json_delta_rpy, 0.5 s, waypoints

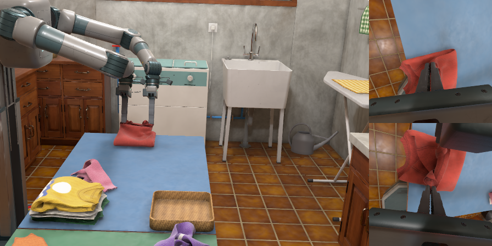R 485 2 867, 0 -34 -94, 0 -94 34, 5. L 618 -6 867, 0 -33 -94, 0 -94 33, 4. Base. Camera 760 -1971 1476, 1 95 -30, 100 0 3

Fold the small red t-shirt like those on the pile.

{"right": {"position": {"x": 7.2, "y": 44.2, "z": -47.3}, "rotation": {"roll": -11.2, "pitch": -0.4, "yaw": 0.0}, "grip": 0.05}, "left": {"position": {"x": 6.6, "y": 43.8, "z": -48.5}, "rotation": {"roll": -11.9, "pitch": 0.2, "yaw": 0.2}, "grip": 0.05}, "base": {"forward": 0.0, "left": -0.1, "turn_left": 0.0}}
